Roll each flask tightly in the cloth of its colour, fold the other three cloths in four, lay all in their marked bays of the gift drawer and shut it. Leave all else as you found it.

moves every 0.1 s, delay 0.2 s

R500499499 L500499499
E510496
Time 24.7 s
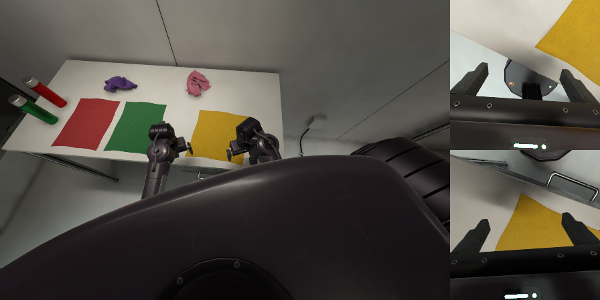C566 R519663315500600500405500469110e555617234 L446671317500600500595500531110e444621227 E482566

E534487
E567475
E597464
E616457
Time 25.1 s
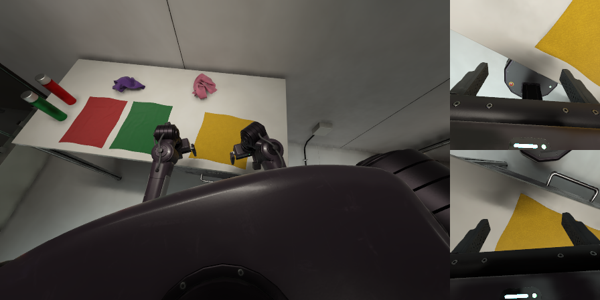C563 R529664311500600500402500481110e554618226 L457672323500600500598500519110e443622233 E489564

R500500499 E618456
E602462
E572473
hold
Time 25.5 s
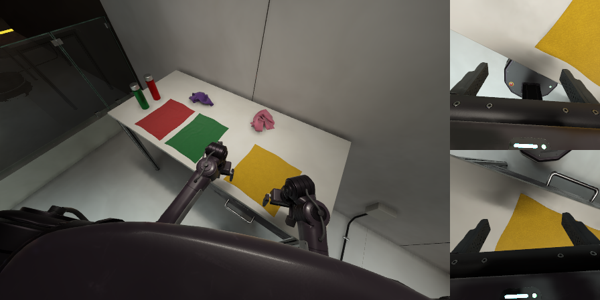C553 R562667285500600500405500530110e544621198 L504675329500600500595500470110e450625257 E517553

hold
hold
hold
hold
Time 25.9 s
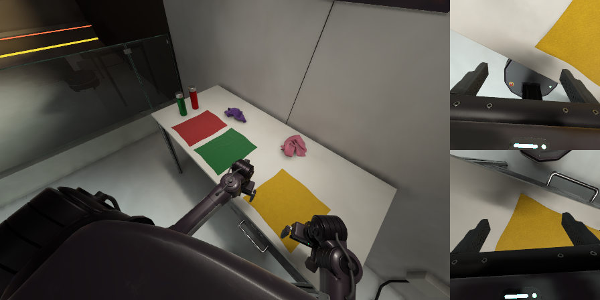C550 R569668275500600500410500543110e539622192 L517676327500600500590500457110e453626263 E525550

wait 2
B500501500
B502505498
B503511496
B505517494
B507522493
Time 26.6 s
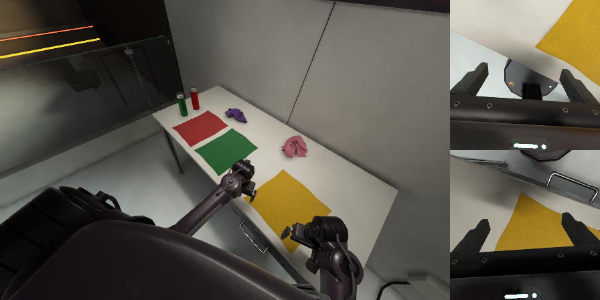C550 R569668276500600500410500543110e537622193 L517676328500600500590500457110e452626264 E525550

B509527491
B510532489
B511537488
B513541486
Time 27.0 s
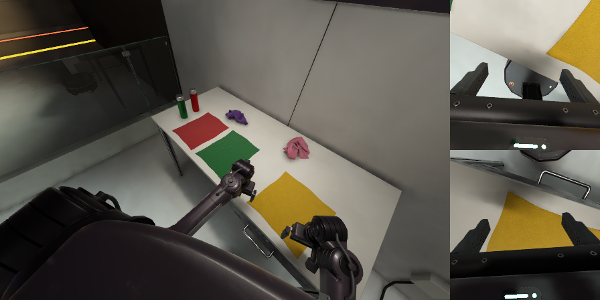C550 R569668276500600500410500543110e537622193 L517676328500600500590500457110e452626265 E525550

B514545484
B515549483
B517553482
B518556481
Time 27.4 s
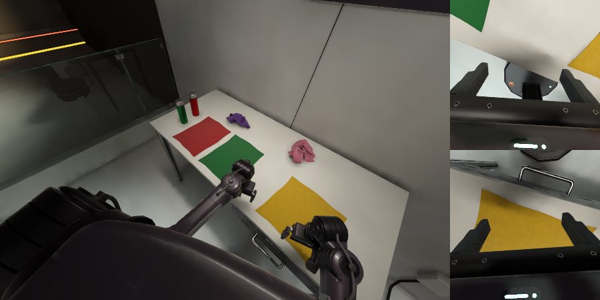C550 R569668276500600500410500543110e536622194 L517676328500600500590500457110e451626266 E525550

B518559480
B519561480
B520563479
B521564478
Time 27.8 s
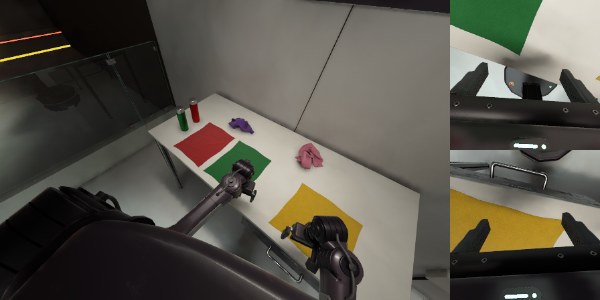C550 R569668275500600500410500543110e536622194 L517676327500600500590500457110e451626266 E525550

B521565477
B521566477
B521565478
B521565478
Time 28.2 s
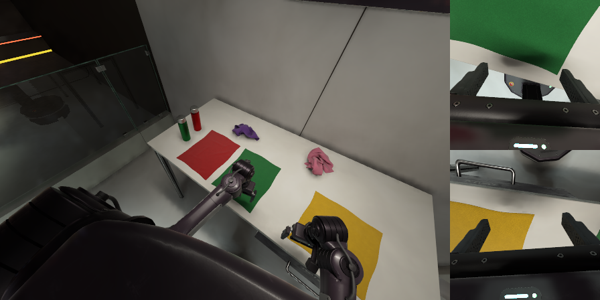C550 R569668275500600500410500543110e536622194 L517676327500600500590500457110e451626266 E525550

B520564478
B520563479
B519561479
B519558480
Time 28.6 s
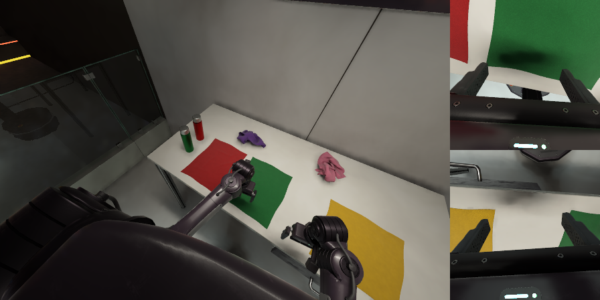C550 R569668275500600500410500543110e536622194 L517676327500600500590500457110e451626266 E525550

B518555481
B517553482
B515549483
B514545485
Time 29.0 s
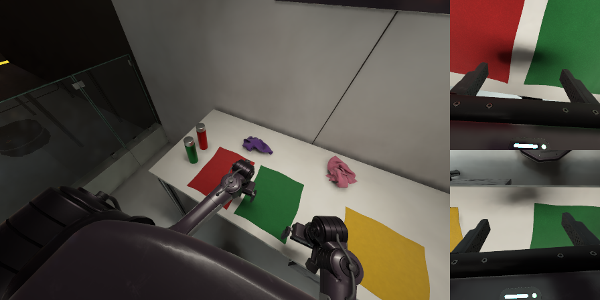C550 R569668275500600499410500543110e537622193 L517676327500600500590500457110e452626265 E525550

B512541486
B511536488
B510531489
B508527491
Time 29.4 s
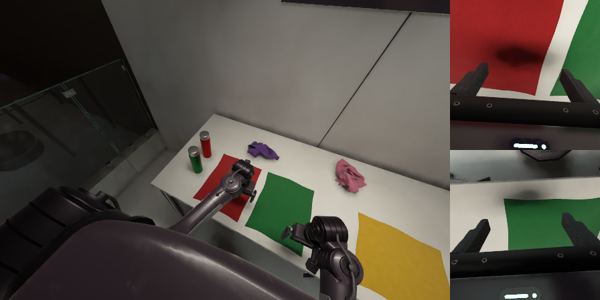C550 R569668275500600499410500543110e538622192 L517676327500600500590500457110e453626264 E525550

B506521493
B505516495
B503511496
hold
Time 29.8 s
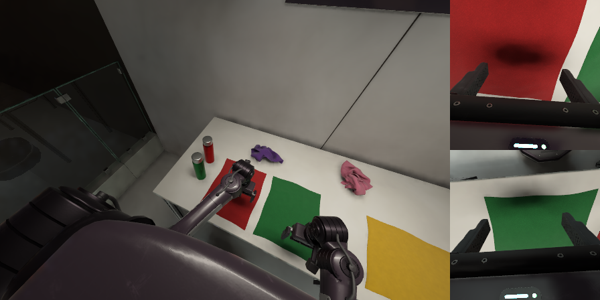C550 R569668275500600499410500543110e539622191 L517676327500600500590500457110e454626263 E525550

hold
hold
hold
hold
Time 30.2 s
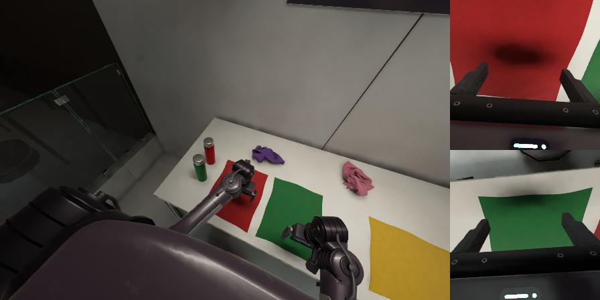C550 R569668275500600500410500543110e539622191 L517676327500600500590500457110e454626263 E525550

hold
hold
hold
hold
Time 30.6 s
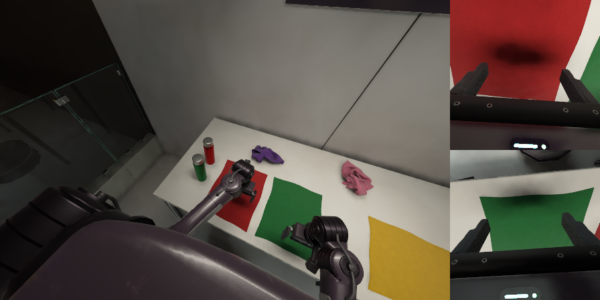C550 R569668275500600500410500543110e539622191 L517676327500600500590500457110e453626263 E525550

hold
E488506
E463519
E437532
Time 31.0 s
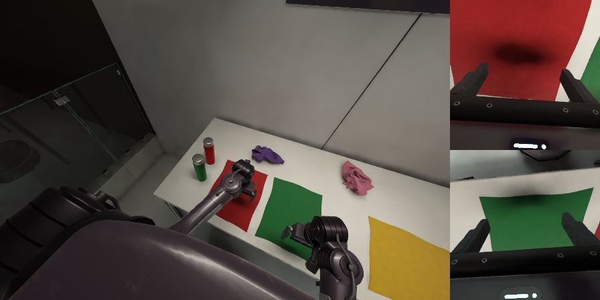C550 R569668275500600500409500542110e539622192 L517676327500600500591500458110e453626263 E525550

E425537
E437531
hold
hold
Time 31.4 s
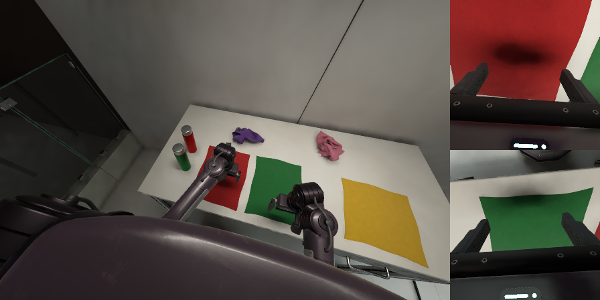C557 R555665293500600500402500518110e548620205 L492674330500600500598500482110e447623252 E510557

hold
hold
hold
hold
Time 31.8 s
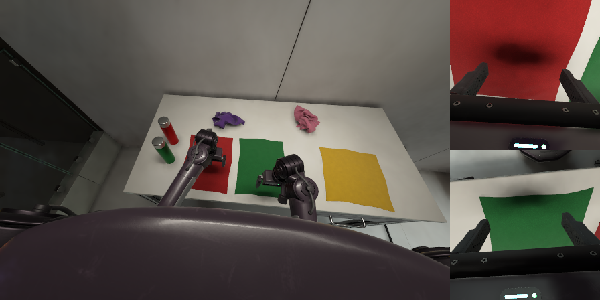C560 R550665299500600500400500509110e550619210 L483673330500600500600500491110e445623248 E505560

hold
R503500501501500500460 L498498498501500500500
R507501505503500500460 L496497497502500500500
R512503509506500499460 L493496494505499500500
R518505513509499499460 L490494492507499500500
R522506512511497499460 L487493490509499500500
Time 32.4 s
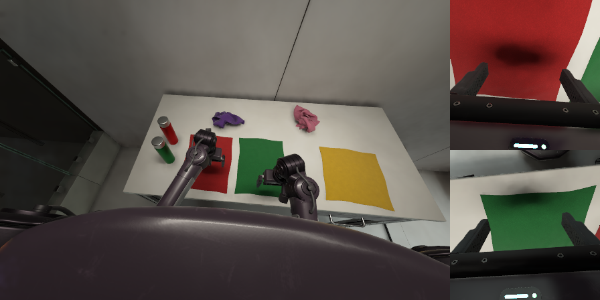C560 R552665301500600503400500509099e551619210 L482672329500600502600500491110e443623245 E505560

R522506509510495498460 L484491489510499500500
R520505505507490497462 L482491489511498500500
R518505502504485497500 L482491490512498500500
R516504500502484496500 L482492491512499500500
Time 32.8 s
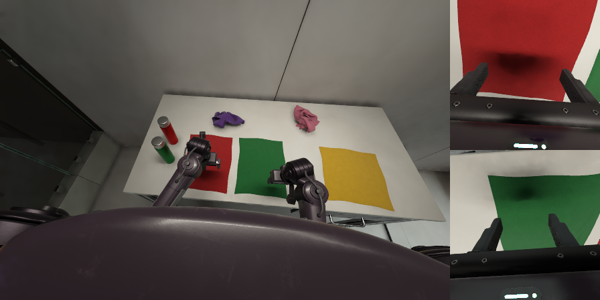C560 R561668306502599517400501503070e553619208 L475669325500599516600501493110e431621235 E505560

R515503500501484496500 L481492492511499500500
R514503500502484496500 L481492493511498500500
R512503500502484496500 L482493495512498500500
R512502499501483496500 L482494495512499500500
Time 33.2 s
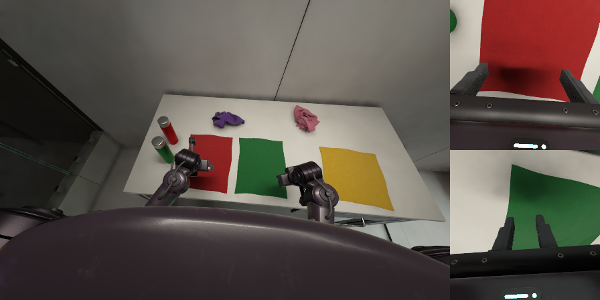C560 R569670307502598521403507478032e552619208 L467665322499594534600502496110e417616227 E505560

R512502499501483496500 L482494496512499500500
R510502500502484496500 L481494497512498500500
R510502499502484496500 L481495498512498500500
R510502498501484497500 L482496499512499500500
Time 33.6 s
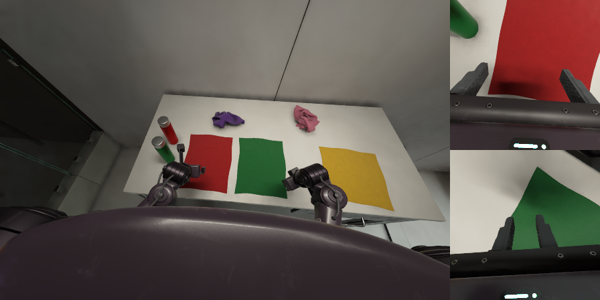C560 R574672307503597523412514454032e553619209 L459662321499586551600502499110e403607223 E505560

R510503498500484497500 L481496501512499501500
R509503498498484497500 L481497502511498501500
R509503497497484497500 L481497503511498500500
R508502496496484498500 L481497504512498500500
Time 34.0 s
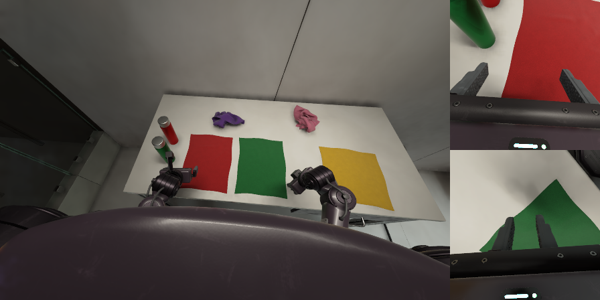C560 R578673306502597525428518433032e554620213 L451661321497576565600503501110e395600220 E505560

R508502495496484497500 L481498504512499500500
R507503496496484497500 L480499504512499500500e491490498
R508503495496484497500 L480498504512498500500e494492499
R507502494496484498500e491501514 L480498505512498501500
